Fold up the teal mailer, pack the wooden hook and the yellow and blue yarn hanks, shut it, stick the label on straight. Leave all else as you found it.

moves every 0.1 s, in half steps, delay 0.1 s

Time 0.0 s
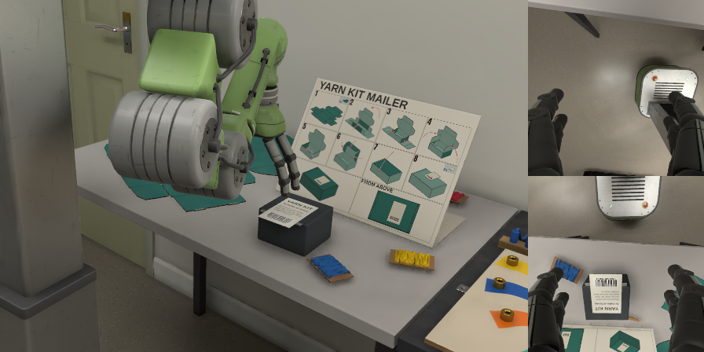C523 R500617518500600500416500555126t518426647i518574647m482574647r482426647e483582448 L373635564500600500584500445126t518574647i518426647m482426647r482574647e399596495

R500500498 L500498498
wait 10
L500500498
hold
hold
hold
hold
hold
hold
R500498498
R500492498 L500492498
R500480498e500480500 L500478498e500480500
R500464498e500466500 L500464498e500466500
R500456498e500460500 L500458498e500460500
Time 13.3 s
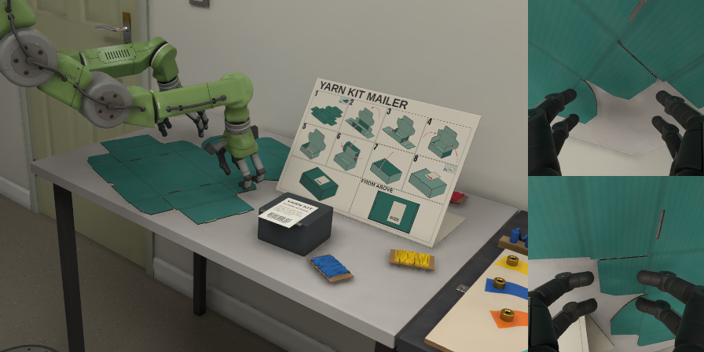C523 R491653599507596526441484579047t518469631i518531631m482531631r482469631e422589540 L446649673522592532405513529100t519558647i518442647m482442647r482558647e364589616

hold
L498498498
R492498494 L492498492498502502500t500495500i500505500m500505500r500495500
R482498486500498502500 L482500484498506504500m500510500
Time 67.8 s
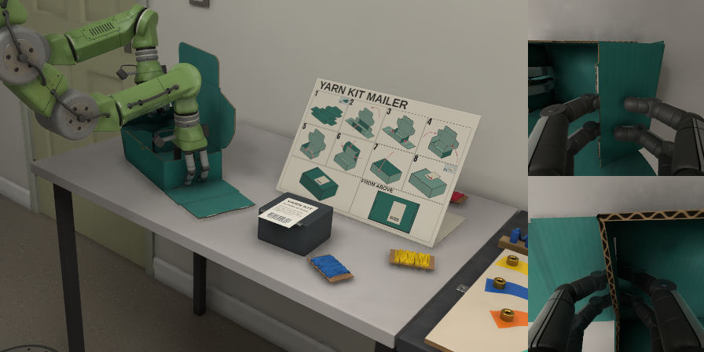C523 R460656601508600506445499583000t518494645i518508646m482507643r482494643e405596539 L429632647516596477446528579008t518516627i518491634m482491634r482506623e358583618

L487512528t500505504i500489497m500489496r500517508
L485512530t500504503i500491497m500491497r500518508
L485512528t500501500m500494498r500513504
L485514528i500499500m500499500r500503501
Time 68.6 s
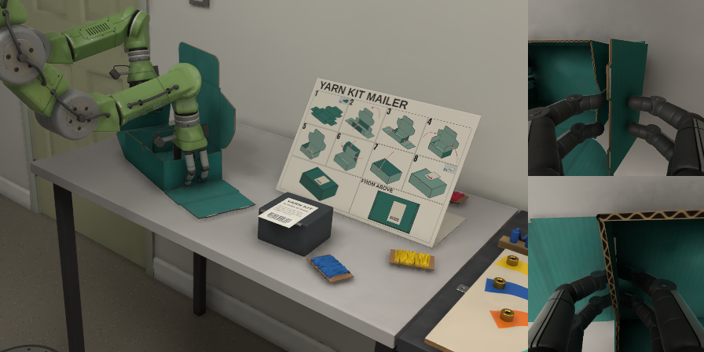C523 R460656601508600506445499583000t518494645i518507646m482507643r482494643e405596539 L421635660516596476447529580026t519521631i518479631m482479630r482522631e356583622

L479462537496500498500r500499500
L477460539494500496500t499500500
L473470543494500496500
L469492549496500498500
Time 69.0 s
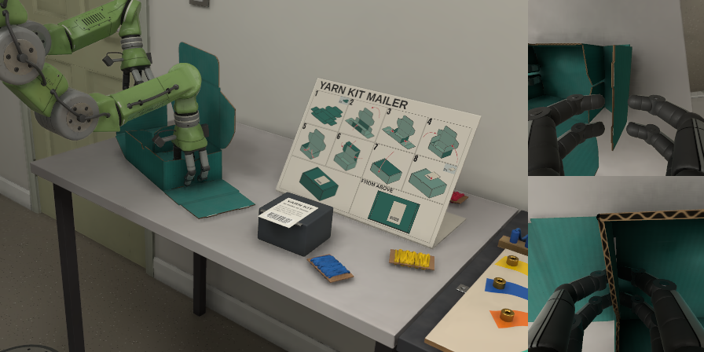C523 R460656601508600506445499583000t518494645i518508646m482507643r482494643e405596539 L416628667519594473448533579025t519520631i518479631m482479630r482521631e355580627

L465510553496500500500
L461520553496500500500
L461520555
L461522553500500500500
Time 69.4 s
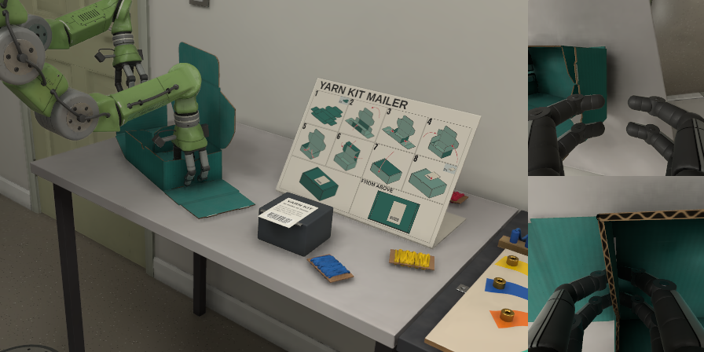C523 R460656601508600506445499583000t518494645i518507646m482507643r482494643e405596539 L407629679520593470448537577025t518520631i518480631m482479630r482521631e353577633

L465520549500500498500
L475516535
L487510522500500500500
L496506510
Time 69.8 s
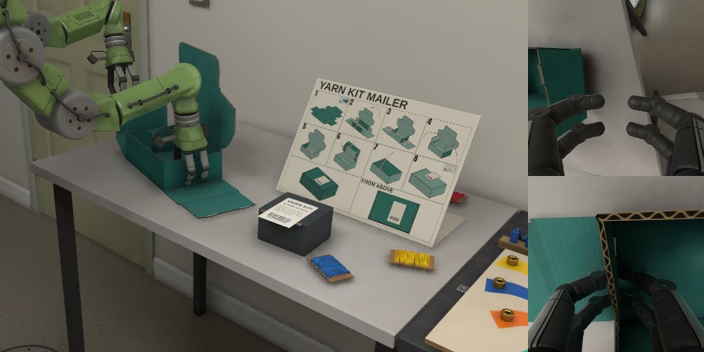C523 R460656601508600506445499583000t518494645i518507646m482507643r482493643e405596539 L400632687522593469449538577025t518520631i518480631m482479630r482521631e351576639

hold
hold
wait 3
L506500498
hold
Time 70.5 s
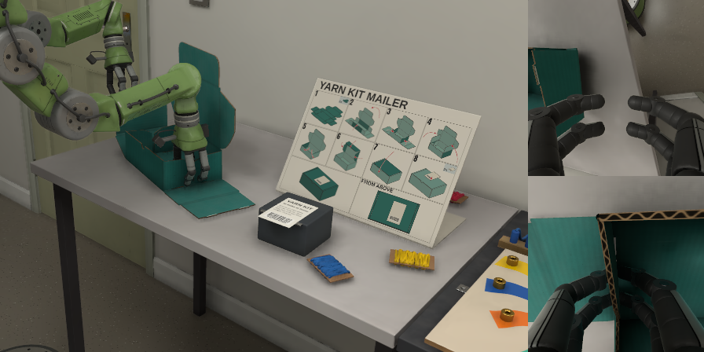C523 R460656601508600506445499583000t518494645i518507646m482507643r482494643e405596539 L400633688521593469449538577025t518520631i518480631m482479630r482521631e350576640

hold
hold
Lr500496502
hold
hold
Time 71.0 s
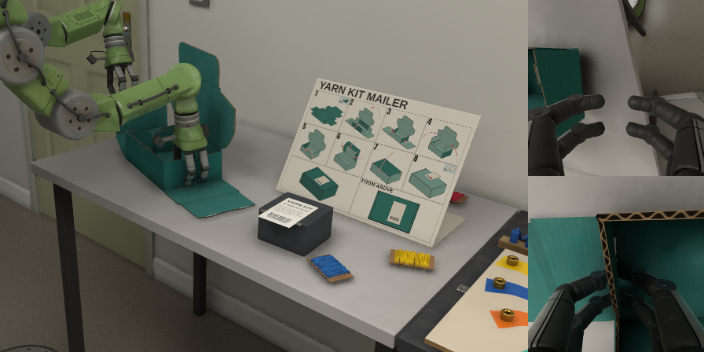C523 R460656601508600506445499583000t518494645i518507646m482507643r482494643e405596539 L400632688521593469449538577025t518520631i518480631m482479630r482520631e351576640

Lr500498502
Lr500500502
Lr500501502
Lr500502502
Lr500502502
Lr500502502
Lr500502502
Lr500502502
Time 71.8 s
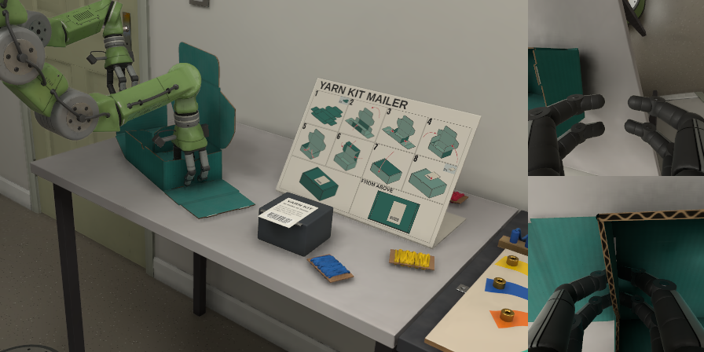C523 R460656601508600506445499583000t518494645i518507646m482507643r482494643e405596539 L400632688521593469449538577025t518520631i518480631m482479630r482520637e351576640

Lr500502502
L506502498r500502502
L512502490r500502502
L519504475r500502502
L533508455r500502502
L542516443498500500500r500502502
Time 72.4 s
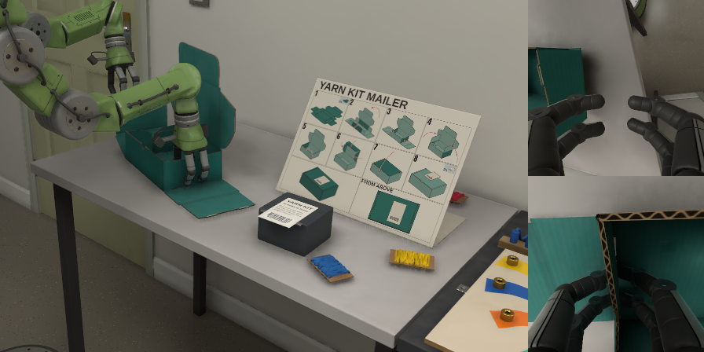C523 R460656601508600506445499583000t518494645i518507646m482507643r482493643e405596539 L401632686521593469449538577025t518520631i518480631m482479630r482523640e351577638

L531542457r500502502
L516568484496500498500r500502502
L504580502r500503502
L502576504496500496500r500503502
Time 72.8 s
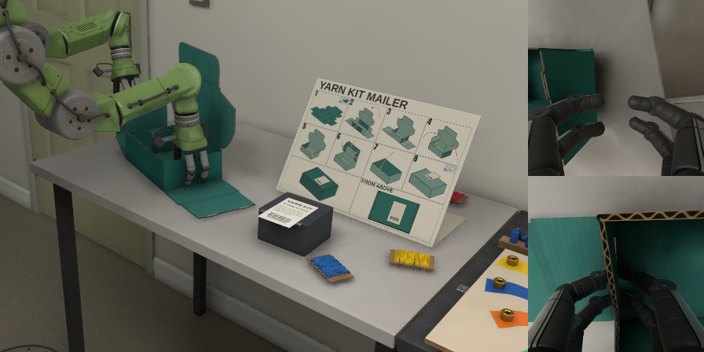C523 R460656601508600506445499583000t518494645i518508646m482507643r482494643e405596540 L407641677522592468449539577025t518520631i518480631m482479630r482526643e352582634

L514552486496500496500r500503502
L529520463496498496500r500503502
L539492447r500503501
L542478439498500498500r500503501
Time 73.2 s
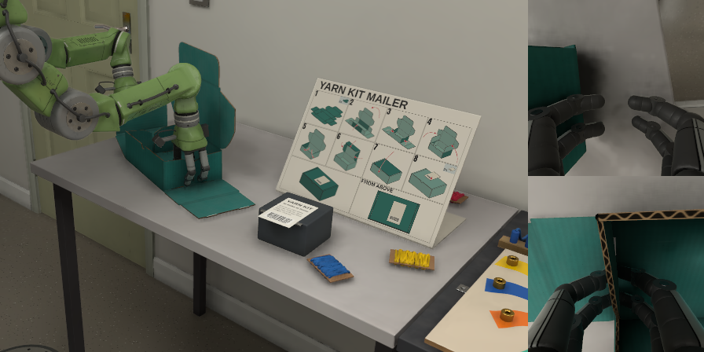C523 R460656601508600506445500583000t518494645i518507646m482507643r482493643e405596539 L408651675524591465450542575025t518520631i518480631m482479630r482530645e352585633

L544470439
L544468439
Re498506498 L541472445e505496472
L539480449
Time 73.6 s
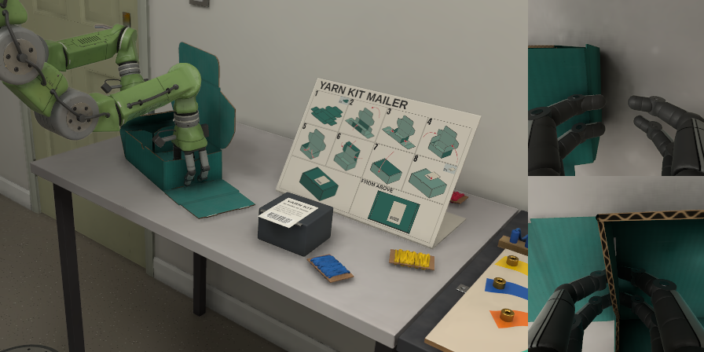C523 R460656601508600506445499583000t518494645i518507646m482507643r482493643e405596540 L417645662525590464450544575024t518520631i518481630m482480630r482533646e353587626

L535486455
L531494459
L527502463502500502500
L525510465506498504500i500495503m500497502
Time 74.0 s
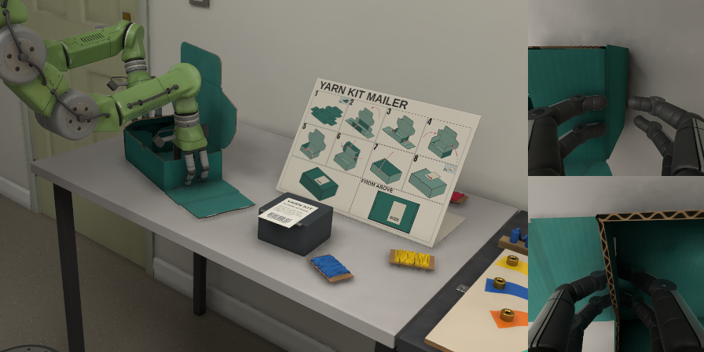C523 R460656601508600506445500583000t518494645i518507646m482507643r482494643e405596540 L424641652525590464450544575021t518520631i518483628m482482629r482533646e354586621

L517520478518498506500
L510532488528496507500
L506534496536494505500
L504534500538494503500
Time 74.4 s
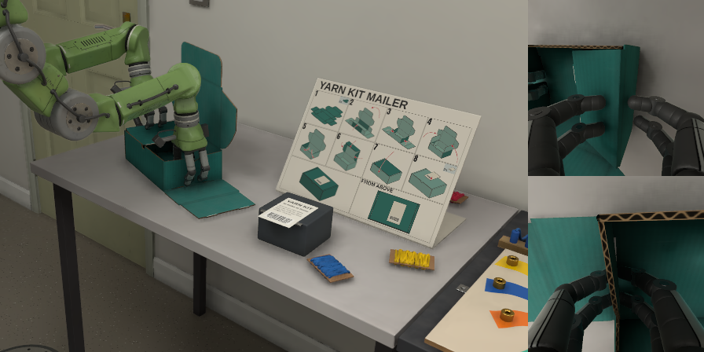C523 R460656601508600506445499583000t518494645i518508646m482507643r482494643e405596539 L427643648523594475448533579025t518520631i518480629m482479630r482533646e353588616

L502534502538494497500
L502532502536494489500
L502528502532496481500
L502524504527496477500
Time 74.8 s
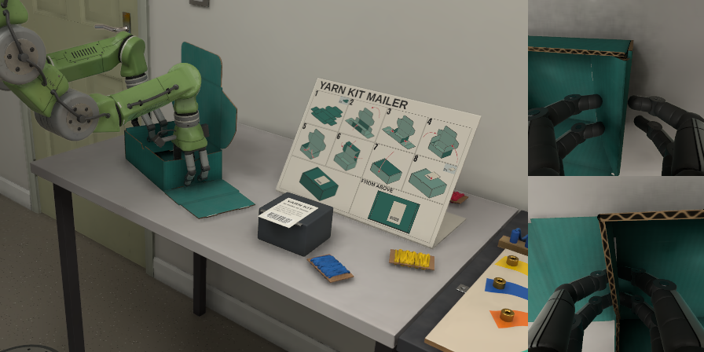C523 R460656601508600506445499583000t518494645i518508646m482507643r482494643e405596539 L427649648526597502445513582028t518520631i518477631m482479630r482533646e346593607

L502520504523496477500
L502518502517498480500
L502524504514498484500
L502532504512498488500
